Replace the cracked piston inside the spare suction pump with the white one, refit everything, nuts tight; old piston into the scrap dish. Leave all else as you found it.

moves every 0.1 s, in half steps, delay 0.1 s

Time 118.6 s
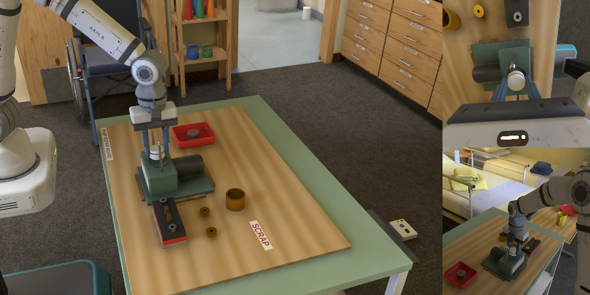C533 R458659487500600500405500469037e383548501

R500512500
R500512500
hold
hold
hold
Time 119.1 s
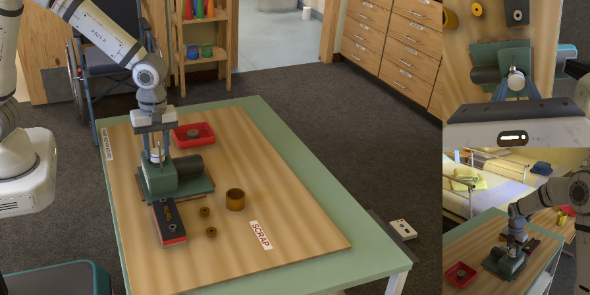C533 R459661487500600500405500469037e384549500

R500508500
R500516500
R500514500
hold
hold
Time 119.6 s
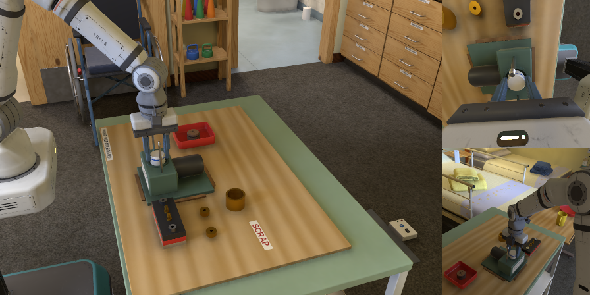C533 R459663487500600500405500469037e385549500

R500500500500500500521
hold
hold
hold
hold
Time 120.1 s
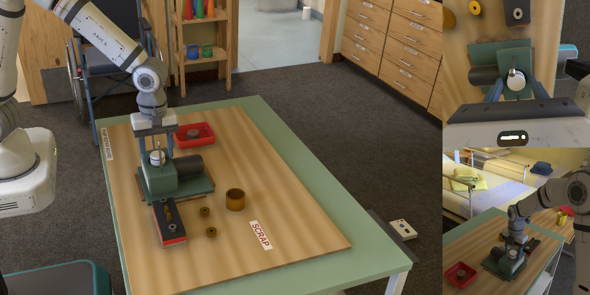C533 R459663487500600500405500469058e385550500

hold
R500484500
R501456499
R500428500
R500412500
R506408497500500500508
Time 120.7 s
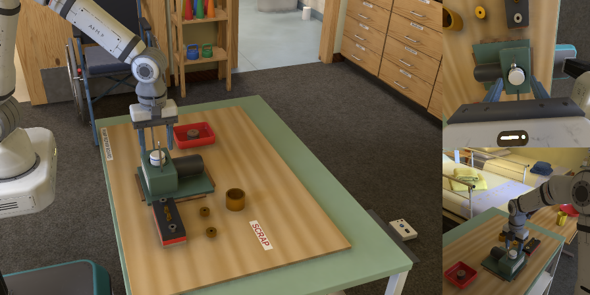C533 R459655487500600500405500469058e381548501

R516410494
R542432481
R581466464
R608494453
R617504450
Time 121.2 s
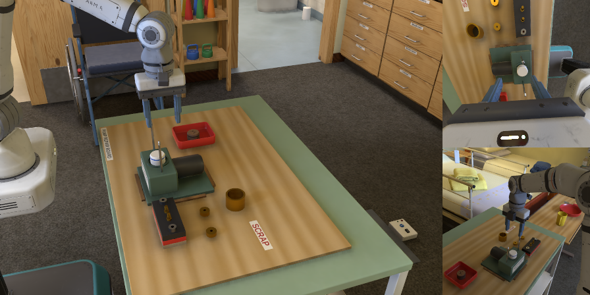C533 R467635483500600500405500469065e381548500

R614502450
R614500450
R611508450
R603522455
R578544467
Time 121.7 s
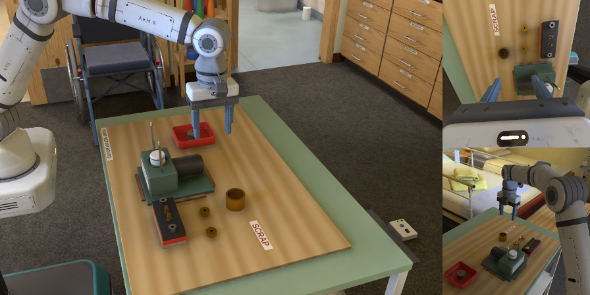C533 R498636470499600500405499469066e409564492

R545568481
R517582492
R503586497
R500588500
R499588501
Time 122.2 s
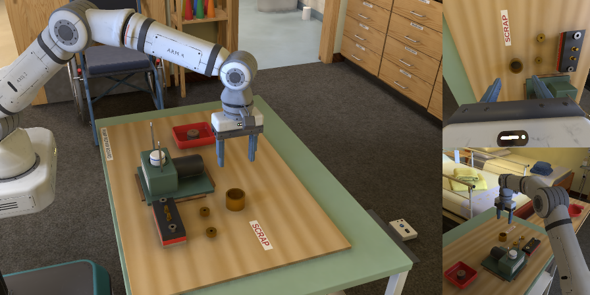C533 R509653465500600500405500469066e421577488

R499582501
R500570500
R499548499
R497522500
hold
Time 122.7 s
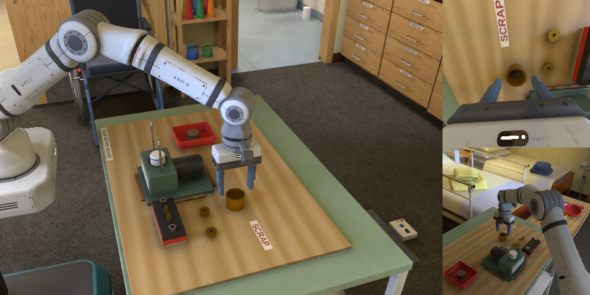C533 R509673465500600500405500469066e425582487

hold
hold
R500514500
R500530500
R500540500
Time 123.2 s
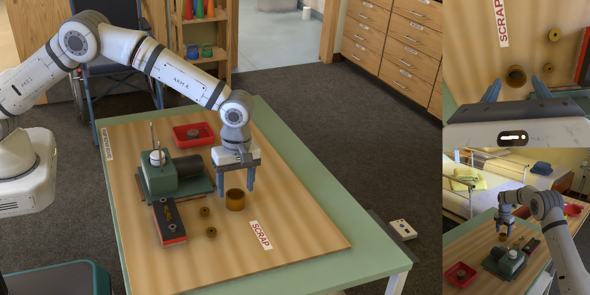C533 R509674465500600500405500469066e426582487

R500538500
R500522500
hold
hold
R500500500500500500460
R500500500500500500460
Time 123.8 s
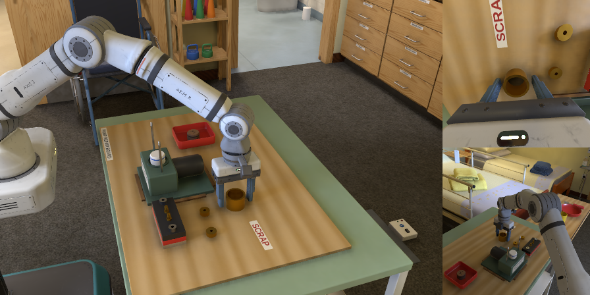C533 R509682465500600500405500469066e428585486

R500500500500500500460
R500498500500500500460
R500498500500500500460
R500498500500500500490
R499498499500500500490
